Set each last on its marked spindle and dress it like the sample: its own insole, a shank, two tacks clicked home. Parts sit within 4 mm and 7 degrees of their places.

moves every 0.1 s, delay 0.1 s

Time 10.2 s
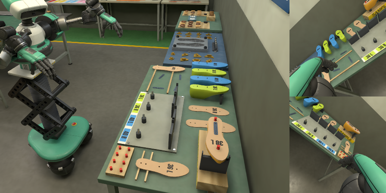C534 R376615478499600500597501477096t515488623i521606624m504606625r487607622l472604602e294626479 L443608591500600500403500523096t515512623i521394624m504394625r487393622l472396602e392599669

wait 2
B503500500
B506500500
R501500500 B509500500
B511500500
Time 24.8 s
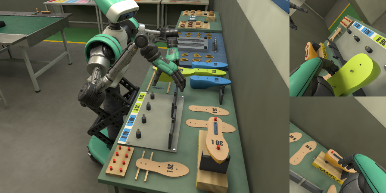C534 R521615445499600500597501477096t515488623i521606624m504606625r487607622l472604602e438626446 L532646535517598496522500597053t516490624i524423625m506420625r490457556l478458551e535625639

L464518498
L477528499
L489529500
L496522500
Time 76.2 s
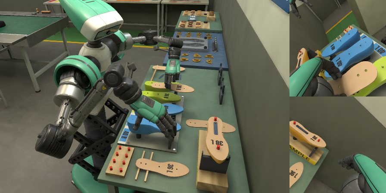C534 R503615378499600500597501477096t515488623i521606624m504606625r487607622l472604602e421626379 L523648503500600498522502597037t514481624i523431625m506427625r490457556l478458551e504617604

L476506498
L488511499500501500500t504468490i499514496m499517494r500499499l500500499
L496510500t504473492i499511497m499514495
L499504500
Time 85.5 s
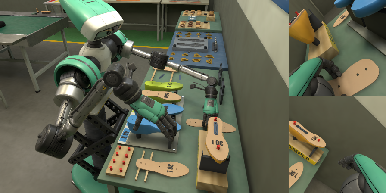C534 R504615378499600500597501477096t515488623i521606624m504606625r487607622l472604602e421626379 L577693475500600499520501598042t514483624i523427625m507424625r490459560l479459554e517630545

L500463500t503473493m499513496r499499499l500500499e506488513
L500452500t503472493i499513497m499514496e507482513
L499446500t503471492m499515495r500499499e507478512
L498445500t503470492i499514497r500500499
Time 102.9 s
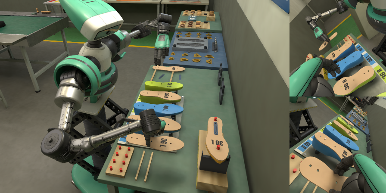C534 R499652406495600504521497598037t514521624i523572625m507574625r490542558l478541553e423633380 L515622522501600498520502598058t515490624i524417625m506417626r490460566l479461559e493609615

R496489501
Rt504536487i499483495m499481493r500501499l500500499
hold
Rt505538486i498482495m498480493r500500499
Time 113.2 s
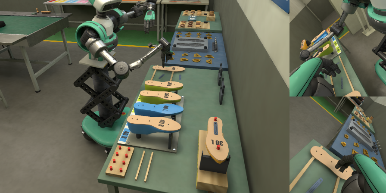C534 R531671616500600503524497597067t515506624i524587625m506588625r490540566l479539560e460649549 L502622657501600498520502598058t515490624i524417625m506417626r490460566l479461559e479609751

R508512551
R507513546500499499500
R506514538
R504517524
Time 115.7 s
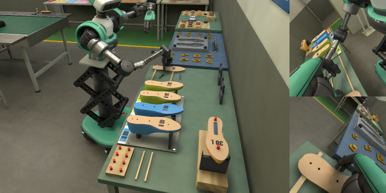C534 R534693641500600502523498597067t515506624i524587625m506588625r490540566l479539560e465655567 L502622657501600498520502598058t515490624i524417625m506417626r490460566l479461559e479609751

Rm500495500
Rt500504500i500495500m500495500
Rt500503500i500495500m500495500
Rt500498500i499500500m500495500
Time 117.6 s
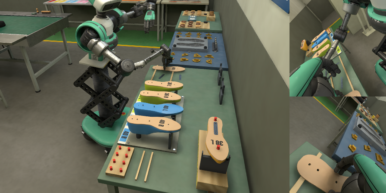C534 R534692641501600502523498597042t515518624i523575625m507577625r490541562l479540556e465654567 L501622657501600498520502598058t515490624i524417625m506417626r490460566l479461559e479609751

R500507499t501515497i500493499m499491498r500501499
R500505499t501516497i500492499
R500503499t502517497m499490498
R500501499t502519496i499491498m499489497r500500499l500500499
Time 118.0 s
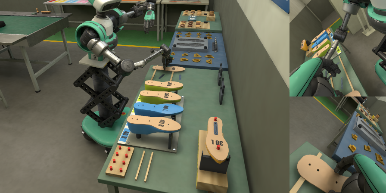C534 R534692641501600501523498597042t515519624i523575625m507577625r490541561l479540555e465654567 L501622657501600498520502598058t515490624i524417625m506417626r490460566l479461559e479609751

R500498499
R500491499t502521496i499490498m499488497
R499483500t502522495r499500499
R499480501t502524494i500489498m500488496l500501499
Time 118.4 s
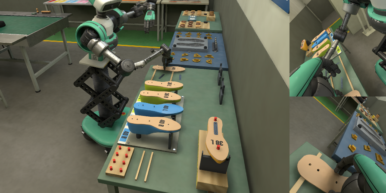C534 R534690641500600502523498597042t515518624i523574625m506577625r490541560l478540554e466653566 L502622657501600498520502598058t515490624i524417625m506417626r490460566l479461559e479609751

R500481500
R500488500t502526494i499488498m499486496r500501499
R500495500t503527493
Rt503528492i499487497
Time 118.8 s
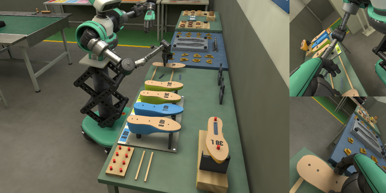C534 R534683641501600502523498597042t514518624i524574625m507577625r490542559l478541553e467652566 L502622657501600498520502598058t515490624i524417625m506417626r490460566l479461559e479609751

Rt503529492m499485495r500500499l501500499
Rt503528492r500500498 B500499500
Rr500501498l500501498 B500493500
Rr500501498 B500482500
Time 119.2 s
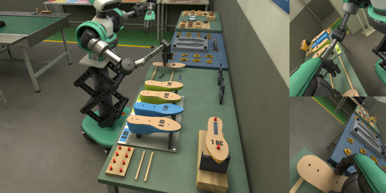C534 R534683641500600502523498597042t514519624i523574625m507577625r490542558l479541552e467652565 L502622657501600498520502598058t515490624i524417625m506417626r490460566l479461559e479609750

B499468499
B499456499
B499447499
B499442499
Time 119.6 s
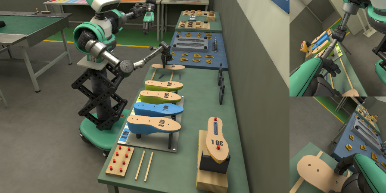C534 R531683627500600501523499597042t514519624i523574625m507577625r490543556l478542551e462652549 L498622643501600498520502598058t515490624i524417625m506417626r490460566l479461559e475609734

B499441499
B499444499
R500500501 B499449499
B499458499
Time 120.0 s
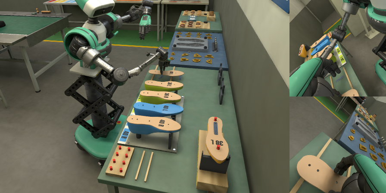C534 R525683605500600502523498597042t514519624i523574625m507577625r490543556l478542551e458652531 L493622621501600498520502598058t515490624i524417625m506417626r490460566l479461559e471609715

B499469499
B500482499
hold
hold
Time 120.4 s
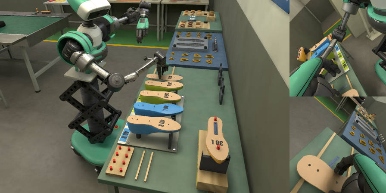C534 R522683590501600502524498597042t514519624i523574625m507577625r490543556l478542551e454652517 L489622606501600498520501598058t515490624i524417625m506417626r490460566l479461559e468609701

hold
hold
hold
hold
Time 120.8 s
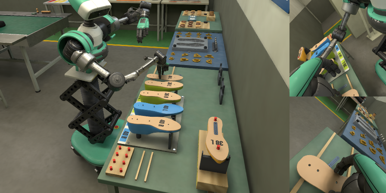C534 R522684592500600502524498597042t514519624i523574625m507577625r490543556l478542551e454652517 L490622608501600498520502598058t515490624i524417625m506417626r490460566l479461559e468609702

hold
hold
R500489500
R499477497
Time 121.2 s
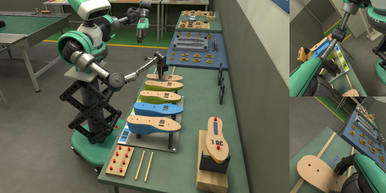C534 R522684591500600502524498597042t514519624i523574625m507577625r490543556l478542551e454652517 L490622608501600498520502598058t515490624i524417625m506417626r490460566l479461559e468609702

R498466491
R498460485
R497461476
R496466468t503532491i499485497m499484495
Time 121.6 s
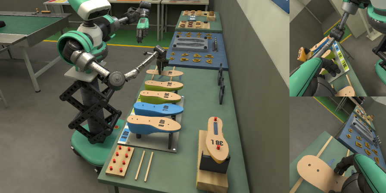C534 R522669587501600502524498597042t514519624i523574625m507577625r490543556l478542551e456647513 L490622608501600498520502598058t515490624i524417625m506417626r490460566l479461559e468609702

R494475458t504536488i499483496m499482494
R493481451t505539486i499481495m499480493
R493486447
R493488445
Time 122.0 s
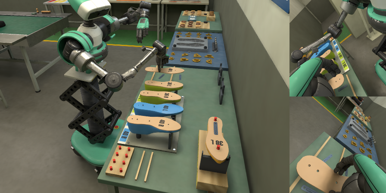C534 R520660571501600502524498597042t514519624i523574625m507577625r490543556l478542551e453645504 L490622608501600498520502598058t515490624i524417625m506417626r490460566l479461559e468609702

R493489444
R493489444
R493489444
R493489444
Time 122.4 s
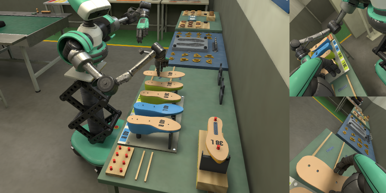C534 R517654545501600502524498597041t514519624i524574625m507577625r490543556l478542551e444642491 L490622608501600498520502598058t515490624i524417625m506417626r490460566l479461559e468609702

R492489445
R493488445500499500500
R493488445t505535488i498484496m498482494e487486482
R493489444t504531491i498486497m499484495
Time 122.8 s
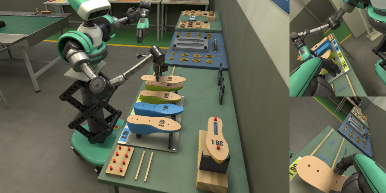C534 R514650522501600503523497597041t514519624i524574625m507577625r490543556l478542551e438638483 L490622608501600498520502598058t515490624i524417625m506417626r490460566l479461559e468609702

R492489444t503527492i499488497m499486495
R493489445t504529491i499486497m499485495
R493489446499500500500t504533489i499484496m499483494e492478487
R493491448t504529492i499486497m499484496e493477488
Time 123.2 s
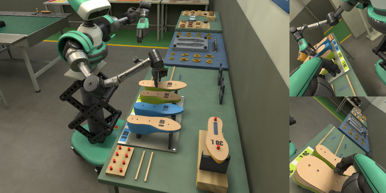C534 R512646501501600503523497597041t514519624i524574625m507577625r490543556l478542551e435634479 L490622608501600498520502598058t515490624i524417625m506417626r490460566l479461559e468609702

R494500454t504528492i499487497m499485495
R495511465t504529491
R498518479t504533489i498484496m498482494
R499520491t503527492i499488497m499485495
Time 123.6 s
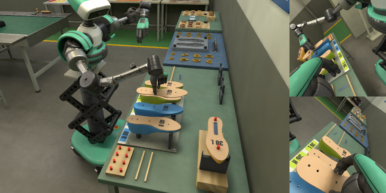C534 R509646482501600502523498597041t514519624i524574625m507577625r490543556l478542551e433628475 L489622608501600498520502598058t515490624i524417625m506417626r490460566l479461559e468609702

R500514498
hold
hold
hold
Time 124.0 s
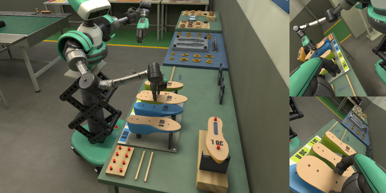C534 R509651479500600502523498597042t514519624i524574625m508577625r490543556l478542551e432629475 L490622608501600498520502598058t515490624i524417625m506417626r490460566l479461559e468609702

R495506498499501500500
R491513495499502500500
R488516493499503500500
R489514494499503499500
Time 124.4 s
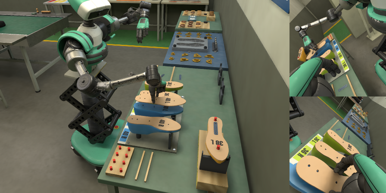C534 R507655478500600501525499597042t514519624i524574625m508577625r490543556l478542551e429631474 L490622608501600498520502598058t515490624i524417625m506417626r490460566l479461559e468609702

R493512497
R498510499
R500509500
R500510501
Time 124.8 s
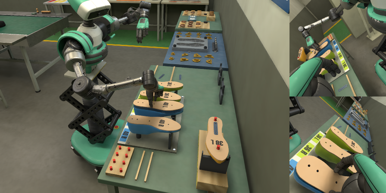C534 R505660477501600500527500596042t514519624i524574625m508577625r490543556l478542551e425633472 L489622608501600498520502598058t515490624i524417625m506417626r490460566l479461559e468609702

R500509500
R500508500
R500505500
hold
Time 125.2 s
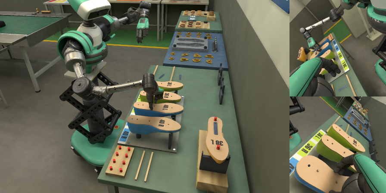C534 R505664477501600500527500596042t514519624i524574625m508576625r490543556l478542551e424634473 L489622608501600498520502598058t515490624i524417625m506417626r490460566l479461559e468609702

Rt504532491i498486497m498484495
Rt505536488i498484496m498482494
Rt505539486i498482495m498480493
hold
Rt504529492i499488498m499486496r500499502l501499501
Rt502509499i499500500m499498499r500497504l500499503
Rt502494500i500509500m499506500r500498508l501497506
R500499500t502491500i500510500m499507500r500499507l501498507
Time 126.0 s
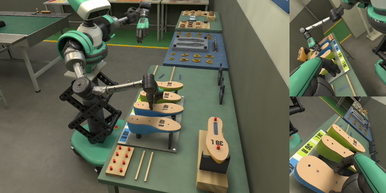C534 R505664477501600500527499596042t514519624i523574625m507577625r490541558l478541552e424634473 L489622608501600498520502598058t515490624i524417625m506417626r490460566l479461559e468609702

R500491501t502489500i501511500m500507500
R500482500t501491500i500504500m500503500r500500502l500500502
R500477500t500498500i500500501r500500501l500500501
R500478500i500498500r500500501
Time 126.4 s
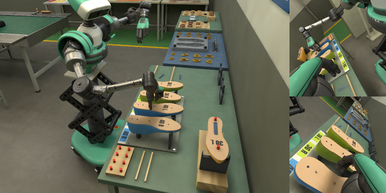C534 R505660477501600500527500596060t516509624i524585625m506584625r490540565l479539559e425633473 L490622608501600498520502598058t515490624i524417625m506417626r490460566l479461559e468609702

R499486501t499502500m500499500
hold
R500500500t500501500
hold
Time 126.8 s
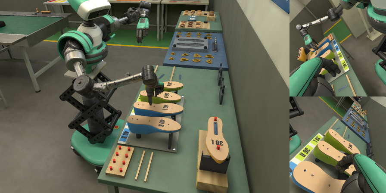C534 R505654477501600500527500596058t515510624i524583625m506583625r490540566l479539560e426631472 L490622608501600498520502598058t515490624i524417625m506417626r490460566l479461559e468609702

hold
Lt500502501i499497501m500505498
Lt500509501i497489501m499519489
Lt500517500i494483500m499532472
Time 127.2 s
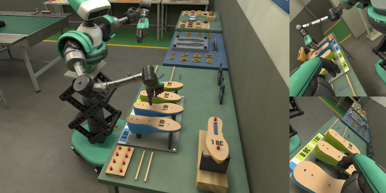C534 R505654477501600500527500596058t515510624i524583625m506583625r490540566l479539560e426631473 L490622608501600498520502598060t515493625i522412626m506425622r490460566l479461559e468609702

Lt500519498i494483497m500532461
Li495489497m501519463
hold
hold
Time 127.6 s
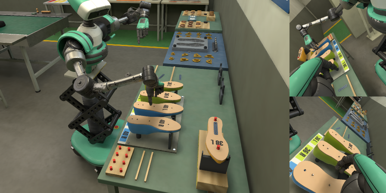C534 R505654477501600500527500596058t515510624i524583625m506583625r490540566l479539560e426631473 L490622608501600498520502598070t515511623i516397625m506456578r490460566l479461559e468609702

Lm500500496
Lm500500498
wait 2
L505504501500496500500t500491501i499505501
L512508502500492500500t500485501i499511501
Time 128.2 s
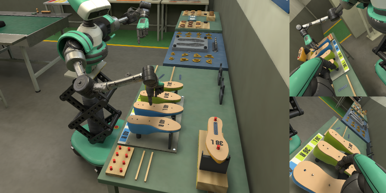C534 R505654477501600500527500596058t515510624i524583625m506583625r490540566l479539560e426631473 L490622608501600498520502598070t515511623i516396624m506457574r490460566l479461559e467609702

L520514503500487500500t500486499i500512501
L526518503500484500500t500489494i500508499
L529521503500481500500t500489487i500508491
L530522504500480500500t501489485i500510485
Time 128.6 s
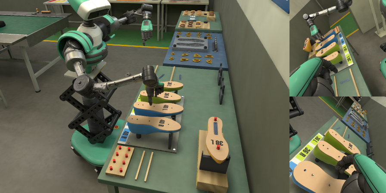C534 R505654477501600500527500596058t515510624i524583625m506583625r490540566l479539560e426631473 L497627609501600498504502600047t515495623i515410626m506457574r490460566l479461559e466610703

L530522504500480500500t501490488i501510484
L530521504500480500500t501489494i501510490
L530521504500480500500i502510496
L530522504500480499500i501509499
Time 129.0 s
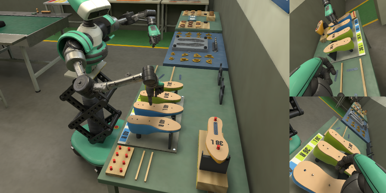C534 R505654477501600500527500596058t515510624i524583625m506583625r490540566l479539560e426631473 L510636610500600498475502597026t516481607i516423609m506457574r490460566l479461559e465612704

L531522504500480499500t500499500
L531522504500480500500i500504500
L530522503501480500500
L530521503501480499500t500497500
